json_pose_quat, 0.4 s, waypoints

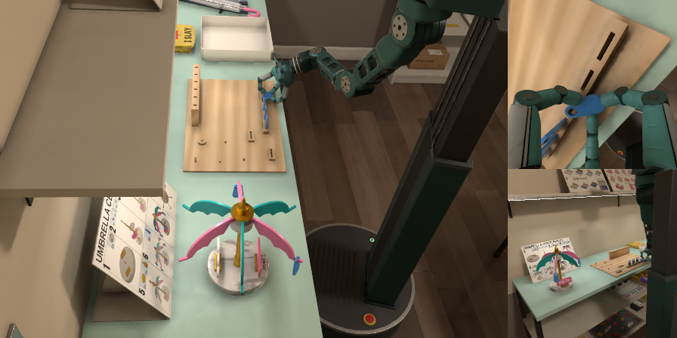R 466 -316 20, 43 13 -89, -88 -19 -45, 31, tips 0 -25 136, 19 11 136, -21 12 137. Base. Camera 316 1183 1183, 8 -69 -72, -98 -19 7
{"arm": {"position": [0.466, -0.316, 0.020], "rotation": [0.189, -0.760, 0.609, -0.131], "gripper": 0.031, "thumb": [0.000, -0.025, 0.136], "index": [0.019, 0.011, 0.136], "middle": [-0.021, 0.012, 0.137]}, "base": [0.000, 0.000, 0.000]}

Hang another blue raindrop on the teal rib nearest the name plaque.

{"arm": {"position": [0.474, -0.303, 0.159], "rotation": [0.098, -0.784, 0.535, -0.299], "gripper": 0.016, "thumb": [0.000, -0.022, 0.135], "index": [0.017, 0.009, 0.135], "middle": [-0.016, 0.009, 0.134]}}
